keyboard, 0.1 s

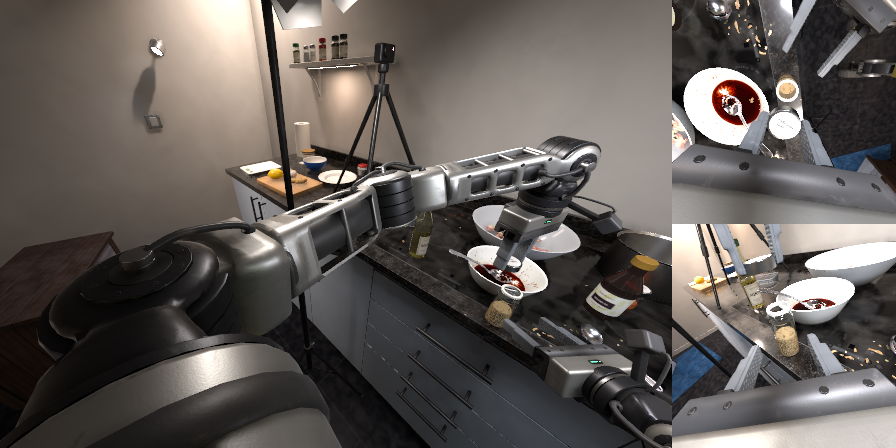R 373 399 264, -4 31 95, 100 0 5, 63. L 359 309 354, 0 100 0, -93 0 -36, 43. Base. Head 55 32. Camera 473, 0 53 85, 100 0 0

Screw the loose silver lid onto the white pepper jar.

L> x5
